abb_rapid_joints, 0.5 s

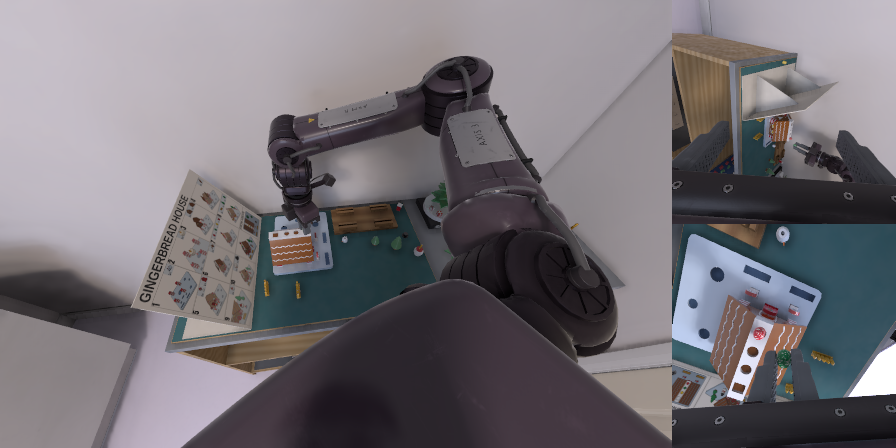R joints 104 44 -115 102 -73 6 59, 476 -214 193, 0 0 -100, -100 4 0, 14. L joints 105 146 -86 122 -72 48 138, 263 440 365, 66 -56 -50, 45 -23 86, 110. Torso joints 859. Base. Head -38 52. Camera 113 -45 713, 48 -38 -79, -61 -79 0
T_ROB_R: MoveAbsJ [104.0,44.5,-114.9,102.4,-73.3,6.3,58.9], vmax, fine, tool0;
T_ROB_R: g_MoveTo 13.5;
T_ROB_L: MoveAbsJ [105.2,145.7,-86.1,122.3,-72.2,47.6,137.9], vmax, fine, tool0;
T_ROB_L: g_MoveTo 110.0;
Set_torso [859.0];
Set_base [0.0,0.0,0.0];
Set_head [-37.9,52.0];

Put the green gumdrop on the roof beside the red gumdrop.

T_ROB_R: MoveAbsJ [98.9,36.5,-115.4,89.4,-69.9,6.9,67.1], vmax, fine, tool0;
T_ROB_R: g_MoveTo 0.0;
T_ROB_L: MoveAbsJ [105.2,146.0,-86.4,122.2,-72.2,47.6,137.5], vmax, fine, tool0;
Set_torso [860.3];
